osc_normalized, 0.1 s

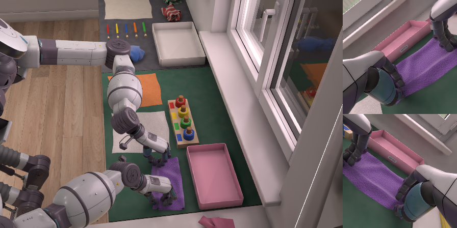R 729 -326 20, 5 1 -100, 99 14 5, 13, tips 22 43 152, 30 75 153, 6 78 154. L 726 -142 20, 5 -1 -100, -100 7 -5, 1, tips 22 -49 152, 30 -71 153, 6 -70 153. Base. Camera 675 -1175 1287, 7 72 -69, 100 -6 4

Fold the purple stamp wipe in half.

[0.003, 0.001, 0.000, 0.000, 0.000, 0.000, 0.85, 0.000, 0.000, 0.000, 0.000, 0.000, 0.000, 0.000, 0.000, 0.000, 0.000, 0.000, 0.000, 0.000, 0.000, 0.000, 1.00, 0.000, 0.000, 0.000, 0.000, 0.000, 0.000, 0.000, 0.000, 0.000, 0.000, 0.000, 0.000]
